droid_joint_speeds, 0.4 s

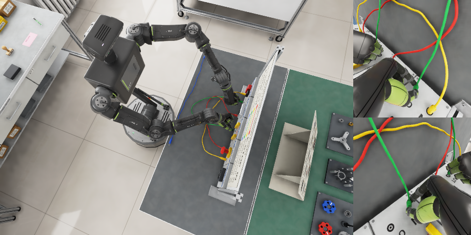R joints 61 2 -47 55 32 -60 -83, 711 -35 74, 78 -31 -54, -1 86 -51, 1, tips 12 35 124, 17 57 127, 7 45 64, -10 43 57, -22 41 52. L joints 89 26 -110 67 79 -30 -64, 703 152 75, 75 30 -58, -2 90 43, 0, tips 13 -36 124, 17 -57 125, 7 -45 63, -10 -43 56, -22 -42 51. Torso joints 439. Base. Camera 605 -412 1290, -17 26 -95, 93 36 -7

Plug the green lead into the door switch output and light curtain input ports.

[0.05, -0.03, 0.01, -0.12, 0.03, 0.05, -0.06, 1.00, 0.003, 0.010, -0.004, 0.002, -0.012, -0.008, 0.000, 0.000, -0.003, 0.000, 0.000, 0.000, -0.001, 0.000, -0.002, -0.01, -0.03, 0.02, -0.08, 0.06, -0.02, -0.05, 1.00, 0.002, -0.012, -0.006, 0.004, 0.014, -0.010, 0.000, 0.000, 0.000, 0.000, 0.000, 0.000, 0.000, 0.000, 0.000, 0.000, 0.000, 0.000, 0.000]
